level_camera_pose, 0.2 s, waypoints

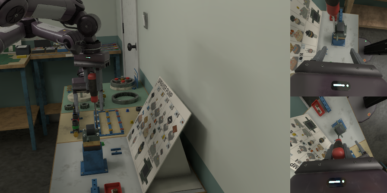R -185 347 1108, -1 100 -1, -95 -1 31, 29. L -221 458 1184, 10 82 -57, -98 0 -18, 78. Base. Camera 646, -1 33 94, 100 3 0
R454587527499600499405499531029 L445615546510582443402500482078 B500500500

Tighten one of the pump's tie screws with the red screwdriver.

R454586527499600499412499548000 L445614546
